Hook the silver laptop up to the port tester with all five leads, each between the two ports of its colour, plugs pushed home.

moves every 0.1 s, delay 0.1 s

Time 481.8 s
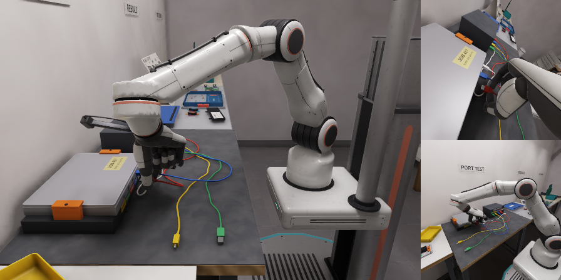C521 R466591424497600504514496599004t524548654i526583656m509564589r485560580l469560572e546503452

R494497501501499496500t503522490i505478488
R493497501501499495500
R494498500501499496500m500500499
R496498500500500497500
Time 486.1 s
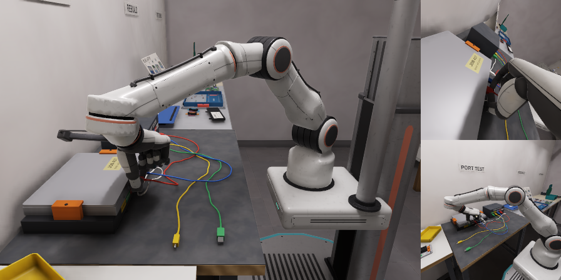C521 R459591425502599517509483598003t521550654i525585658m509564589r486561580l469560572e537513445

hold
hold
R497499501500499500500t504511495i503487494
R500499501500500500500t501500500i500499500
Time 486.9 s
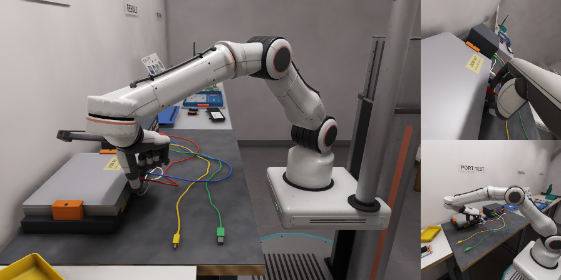C521 R458591425502598517510483598006t520548654i525587658m509564589r486561580l469560572e537513446

R516488495498495501500t500496500i499504499
R525485491497489501500t501498500m500499503r500499502l500499502
R532485486495481503500t503499500i500501499m500499508r500498506l500500504
R535489483493474504500m500499508r500498505l500498505
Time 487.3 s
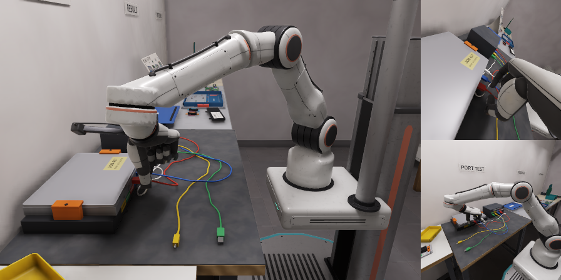C521 R466586422499599514498486599011t520545654i524591657m509564591r486560581l469559573e544507448

R536493481492472504500t503499501m500500509r500498509l501497508
R535496481492471504500m500499508
R535498481492471504500m500500503r500499507l501500504
R533500481492471504500t501500500m500500503r500500503l501500502
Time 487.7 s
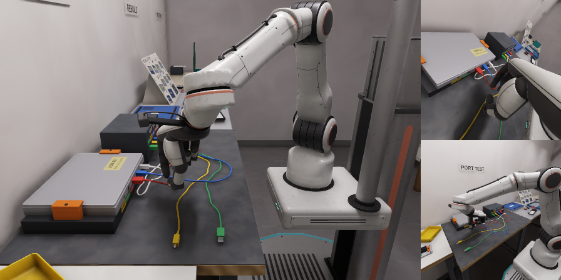C521 R480584412489599500457495590011t524544655i525590657m509562602r486557591l469556582e566492460

R532502480491471504500m500500503r500500502l501500502
R531503480491471504500m500500503
R530504480491471504500m500500502l500499501
R530505479491470504500
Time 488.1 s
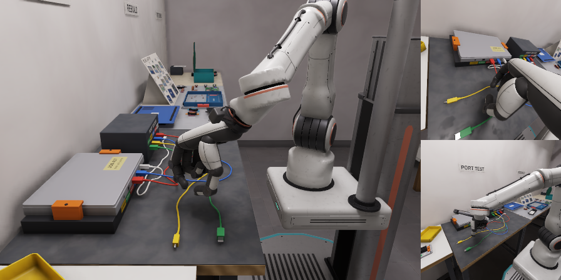C521 R494586403487598483423501563011t524544655i525590657m509562605r486557594l470556584e581487476

R528508479491470505500
R525510480492472504500
R521512482493478503500
R515512485495485502500
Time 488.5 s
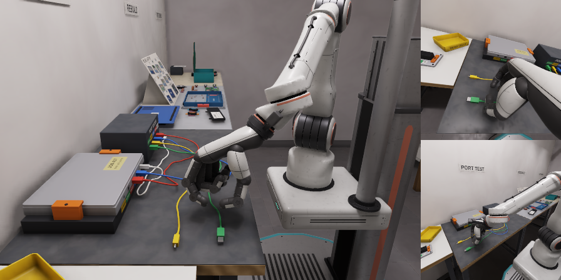C521 R507590393492594467403500525011t524544655i525590657m509562605r486557594l469555584e590486490

R508510491497492501500
R502507496
R499503499
hold
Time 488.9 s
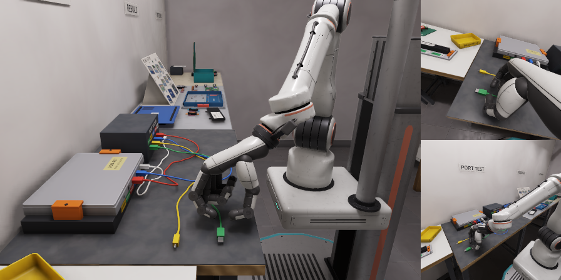C521 R510594389494593463401500515011t524544655i525590657m509562605r486557594l469555584e591486492

hold
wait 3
R499500501
hold
hold
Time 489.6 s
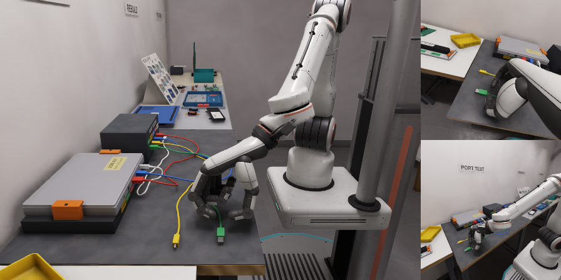C521 R510594388494593463401500515011t524544655i525590657m509562605r486557594l469555584e591486491

hold
R499502499500499500500
R499505496
R499508494500499500500
R499510492500498500500
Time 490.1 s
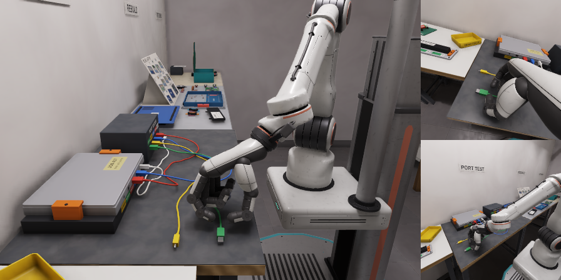C521 R509596388494593463401500514011t524544655i525590657m509562605r486557594l469555584e590486490

R499509494
R499508498
R500505500
R500504501
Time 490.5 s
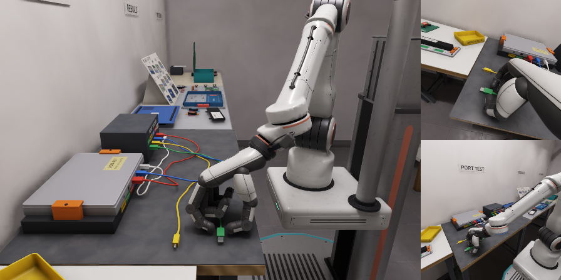C521 R509600385495593463401500513011t524544655i525590657m509562605r486557594l469555584e587486485

hold
Ri500499500
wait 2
R501500501t500505500i500495500
hold
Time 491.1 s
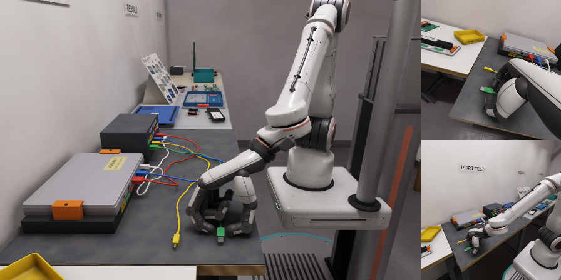C521 R509601385495593463401500513011t525544655i525589657m509562605r486557594l469555584e587486485

R501500501i501495500
Rt500503500i501495500
Ri501495500
R500499500t500499500i500499500
